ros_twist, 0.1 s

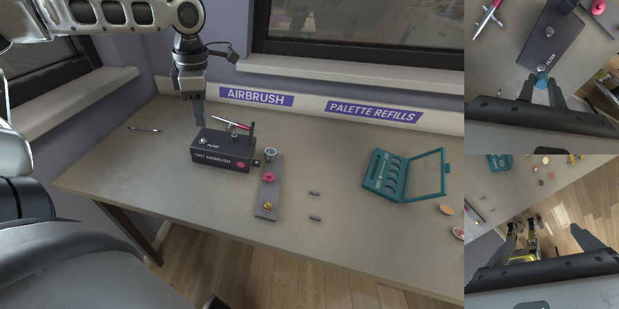R 334 -281 315, 0 0 -100, 0 -100 0, 110. L 408 317 149, 0 0 -100, -81 -59 0, 27. Base. Head 31 45. Camera 110 42 407, 61 37 -70, 52 -86 0

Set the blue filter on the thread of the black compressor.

right_twist: {linear: {x: 0.000, y: 0.000, z: 0.000}, angular: {x: 0.00, y: 0.00, z: 0.00}}
right_gripper: {position: 0.110}
left_twist: {linear: {x: -0.002, y: 0.005, z: -0.045}, angular: {x: 0.00, y: 0.00, z: 0.09}}
left_gripper: {position: 0.019}
cmd_vel: {linear: {x: 0.000, y: 0.000}, angular: {z: 0.00}}
head: {pan: 0.00, tilt: 0.00}
